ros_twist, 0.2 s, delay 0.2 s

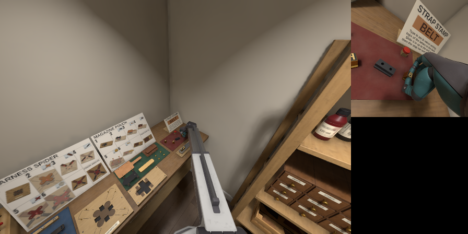R 839 -186 813, 0 0 -100, 99 15 0, 0, tips 18 34 104, 20 60 104, 7 33 79, -9 30 73, -16 30 63. Base. Camera 39 144 1628, 79 -25 -56, -30 -95 0

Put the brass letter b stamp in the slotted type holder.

twist: {linear: {x: -0.026, y: -0.014, z: 0.095}, angular: {x: 0.05, y: 0.03, z: 0.09}}
gripper: {position: 0.000}
thumb: {thumb_x: 0.000, thumb_y: 0.000, thumb_z: 0.000}
index: {index_x: 0.000, index_y: 0.000, index_z: 0.000}
middle: {middle_x: 0.000, middle_y: -0.002, middle_z: -0.012}
ring: {ring_x: 0.000, ring_y: -0.003, ring_z: -0.010}
little: {little_x: -0.004, little_y: 0.001, little_z: -0.007}
cmd_vel: {linear: {x: 0.000, y: 0.000}, angular: {z: 0.00}}
